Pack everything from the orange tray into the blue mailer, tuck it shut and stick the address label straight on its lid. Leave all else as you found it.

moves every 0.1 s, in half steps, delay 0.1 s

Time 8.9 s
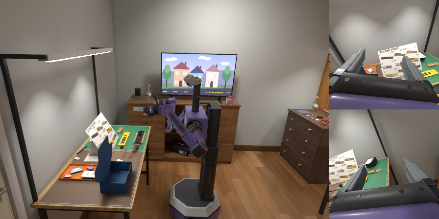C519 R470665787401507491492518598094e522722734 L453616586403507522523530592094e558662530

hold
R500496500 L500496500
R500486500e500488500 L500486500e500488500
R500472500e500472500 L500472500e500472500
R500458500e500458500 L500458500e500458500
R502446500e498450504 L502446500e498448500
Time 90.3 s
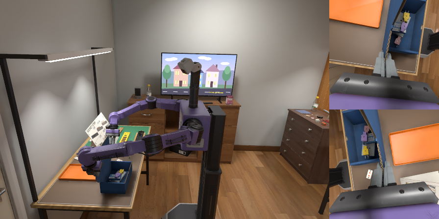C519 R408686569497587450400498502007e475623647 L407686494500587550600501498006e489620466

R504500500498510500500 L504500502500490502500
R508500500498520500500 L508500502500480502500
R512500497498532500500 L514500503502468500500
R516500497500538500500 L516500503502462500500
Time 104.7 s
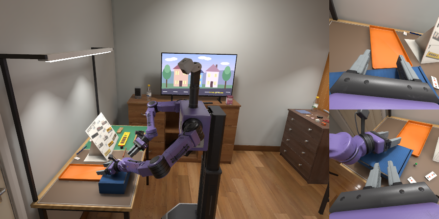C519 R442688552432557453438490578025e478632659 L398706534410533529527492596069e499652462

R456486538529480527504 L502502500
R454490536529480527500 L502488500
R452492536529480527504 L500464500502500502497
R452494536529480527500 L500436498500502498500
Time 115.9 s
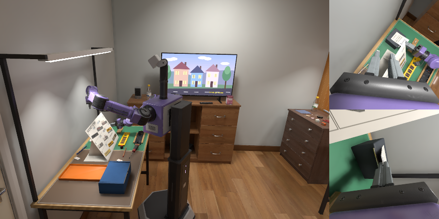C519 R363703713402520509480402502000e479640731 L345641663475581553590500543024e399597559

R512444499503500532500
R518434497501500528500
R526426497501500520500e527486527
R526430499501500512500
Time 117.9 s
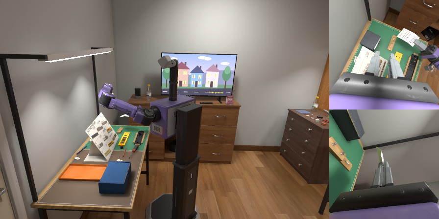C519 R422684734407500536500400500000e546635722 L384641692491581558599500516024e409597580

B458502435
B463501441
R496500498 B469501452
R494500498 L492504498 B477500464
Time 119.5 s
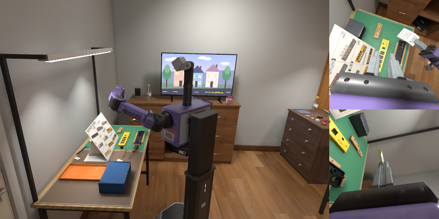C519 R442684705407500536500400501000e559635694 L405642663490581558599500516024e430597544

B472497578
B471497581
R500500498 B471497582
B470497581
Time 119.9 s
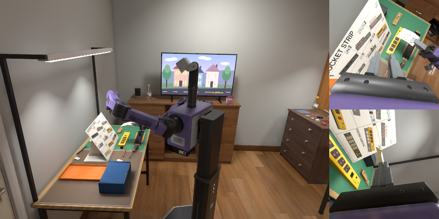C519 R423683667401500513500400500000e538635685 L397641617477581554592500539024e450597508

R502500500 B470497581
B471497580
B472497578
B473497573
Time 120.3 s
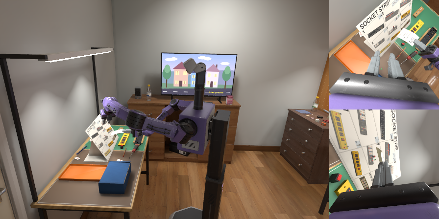C519 R413683624401500488500400500000e521635670 L400641570464581547580500560024e478597477

B475498568
B477498563
R500500504 B479498558
R500500504 B482498551
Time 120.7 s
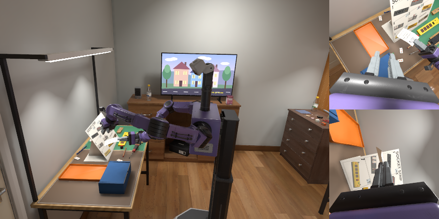C519 R414683588405500469500400500000e510635656 L412641533456581539566500575024e506597458

L500500502 B485498543
B488498535
B490499527
R500500504 L498500504 B494499518
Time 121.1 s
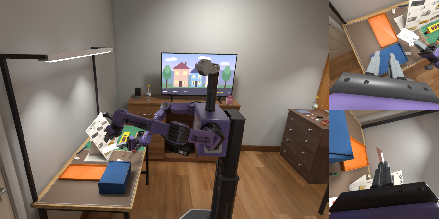C519 R417683567410500457500400500000e506635647 L422641512451581533556500583024e522597450

R500500506 L498500506
hold
R496504502500500500500
hold
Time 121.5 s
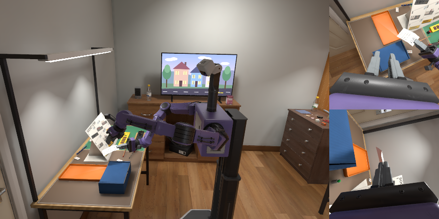C519 R418683565410500456500400500000e506635647 L424641510451581532555500584024e524597449

hold
hold
R502498500
hold
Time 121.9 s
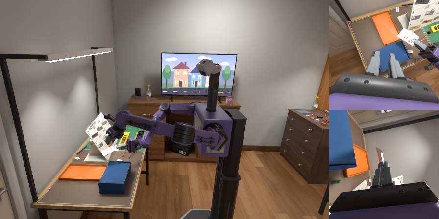C519 R418683564410500455500400500000e505635646 L424641509450581532555500584024e524597449

hold
R507508486500506500500 L500524502 B500500500
R515514469500512500500 L502550502500502500500
R526522447500520500500 L502584502
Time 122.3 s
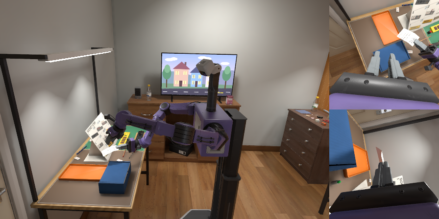C519 R419684563410500457500400500000e504636644 L424643509451581532555500584024e524598449

R529526437500528500500 L500602502500502500500
R535532426500532500500 L500616504500504500500
R539534424500534500500 L500618504
R540536422500534500500 L502620504500504500500
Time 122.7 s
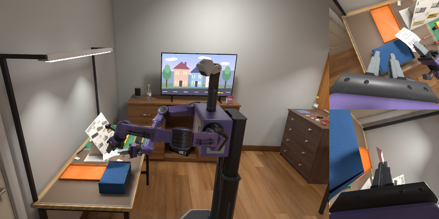C519 R424689552404500472500400500000e501642629 L424661510451581533556500583024e521605448

R543534424500534500500 L502618506
R541532428500532500500 L502616506500504500500
R537530434500528500500e523546397 L500610504
R530524447500522500500 L502590504
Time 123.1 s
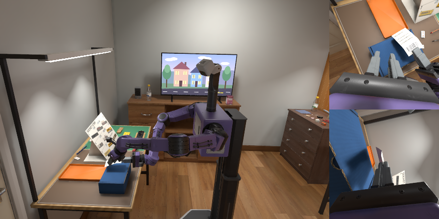C519 R431695538400500492500400500000e503651609 L424682511452581534558500582024e518614449

R522518461500518500500 L500568502500502500500
R515508477 L502538502
R508504490
L500502502
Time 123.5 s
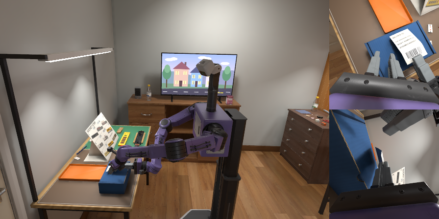C519 R435698532400500502500400500000e507654600 L424694511453581534559500581024e516618450

hold
hold
R502510498500498492500 L489502521500496500500
R506518496499498484500 L476506543500494500500
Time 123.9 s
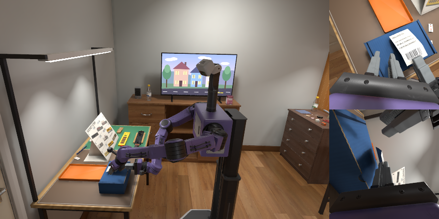C519 R435698532400500502500400500000e507654600 L424694511453581534558500581024e516618451

R506528496499498476500 L465510566500490500500
R504532500499498474500 L457512574500488500500
R502530500499498476500 L458512578498486498500
R502522500499498480500 L457514576498486500500
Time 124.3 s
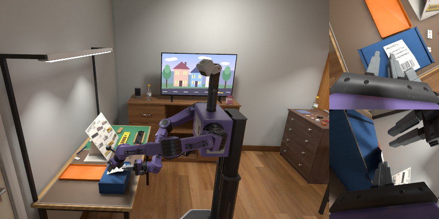C519 R436703531401513501487401500000e506655603 L418696522451581531553500585024e509619463

L465522566498490500500
R502504500500500494500 L474536549500492500500
R500500498 L485542527
L492544510
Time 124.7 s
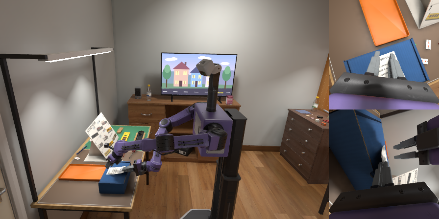C519 R436705531402520500480402501000e506655603 L412700533450582527548500588024e504624475

L498538500
L500530498
L502518500
L500508500
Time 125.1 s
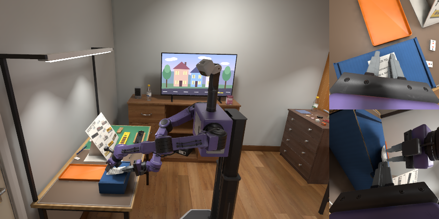C519 R436705531402521500479402501000e506655603 L412707534450582527548500588024e504627477

hold
hold
R500496500500500500512
R504490502
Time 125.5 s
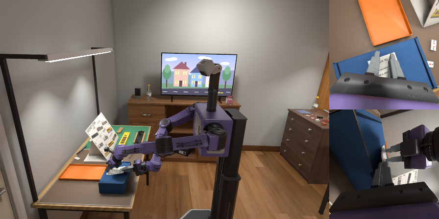C519 R436705531402520500480402500005e506655603 L412707534449582527547500588024e504627477

R522486501
R544484500
R562482499e493488512
R568480505e493488514
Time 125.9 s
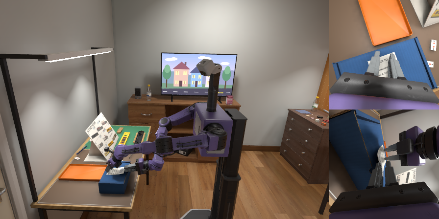C519 R442702531402521500479402500012e505653605 L412707534449582527547500588024e504628477

R569472531
R563466561 L500504500
R544464594 L500492500
R527466615500502500524 L502476500
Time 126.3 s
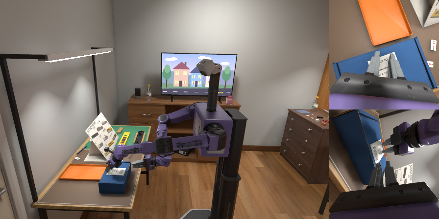C519 R453697537402521499479402500012e503649610 L412707534449582527548500588025e504627477

R514468624e493452610 L518468499
R508468622500502500523e503456612 L538470500
R505472604e510466594 L554488500
R502478578e513476573 L554504500
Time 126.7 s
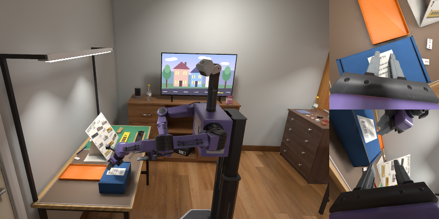C519 R455692558402521500479402500050e501641629 L416702534449582527548500588024e505623474

R500488546 L538522500
L518530499
R498500506 L506532500
L500526500
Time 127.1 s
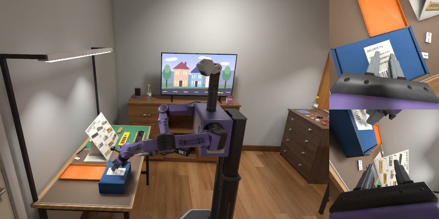C519 R456690566402521500479402500050e503637639 L422706534450582527548500588024e506621470

L500514500
hold
hold
L500508500
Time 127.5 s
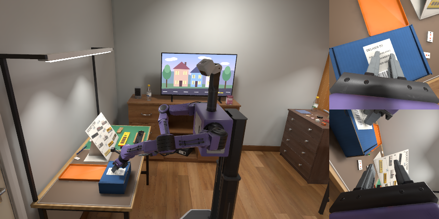C519 R456690566402521500479402500050e503637639 L422707534449582527548500588025e506622471

L500494500
L504480500
L518470499e507466488
L536468500
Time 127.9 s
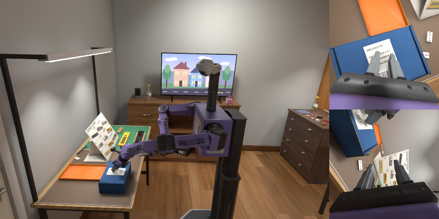C519 R455690566402521500479402500050e503637639 L422705534450582527548500588024e506621470

L550486500
L552504500
L536522500
L516528499
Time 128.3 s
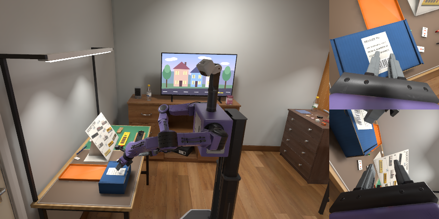C519 R456690566402521500479402500050e503637639 L431704534449582527548500588024e508615466

L504530500
L502526500
hold
L502510500
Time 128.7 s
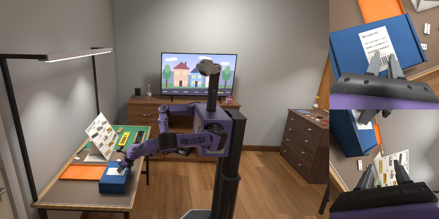C519 R456690566402521500479402500050e503637639 L431707534449582527548500588025e507617467

hold
L502506500
L502488500
L502464496500500498508
L499438474502506500500
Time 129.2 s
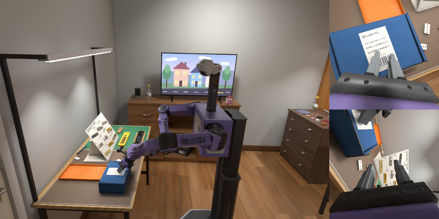C519 R455690566402521500479402500050e503637639 L431706534449582527548500588024e508616466

L500428448502510502515
L500436422502516502500
L500448406502520504511
L499458400502522504500
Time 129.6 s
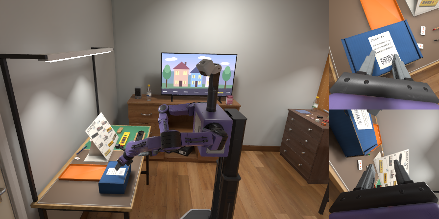C519 R456690566402521500479402500050e503637639 L431695524450581531553500585055e515611455

L500462406504520504504
L501470424502518504500
L501478444502514502500
L501488468
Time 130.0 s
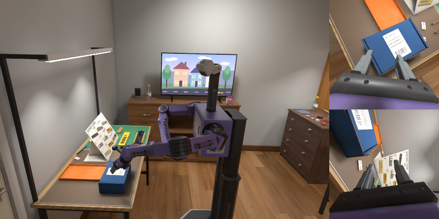C519 R456690566402521500479402500050e503637639 L431688508452579539563500578060e523613444

L499494486
hold
hold
hold
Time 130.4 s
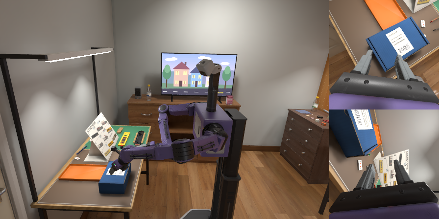C519 R455690566402521500479402500050e503637639 L431687505453579540565500576060e524614443

hold
hold
hold
hold
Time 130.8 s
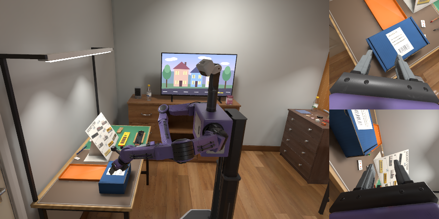C519 R455690566402521500479402500050e503637639 L431687505453579540565500576060e524614443

hold
hold
hold
hold
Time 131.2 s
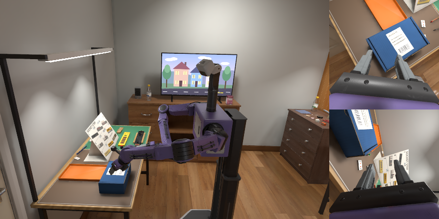C519 R455690566402521500479402500050e503637639 L431687505453579540565500576060e524614443

done
